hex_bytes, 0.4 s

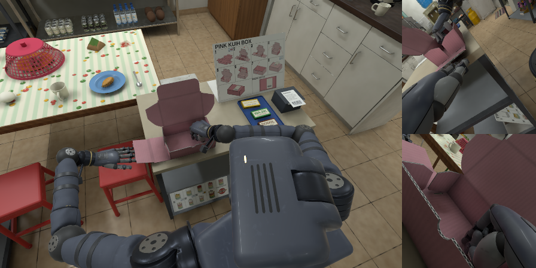R -13 801 576, -22 96 20, -72 -29 63, 0, tips 21 44 80, 18 48 124, 6 44 74, -10 40 66, -22 39 60. L -331 845 432, 25 97 9, -91 26 -33, 30, tips 55 -104 74, 26 -144 97, 4 -153 102, -17 -145 97, -40 -123 85. Base. Camera 1596, 2 80 60, 100 -3 0

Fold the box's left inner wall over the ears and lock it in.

800800800800800800FFF8008008008008008008008008008008008008008008007F457D8057FF803829AEF800800800800800800800800800800800800800800800800800800
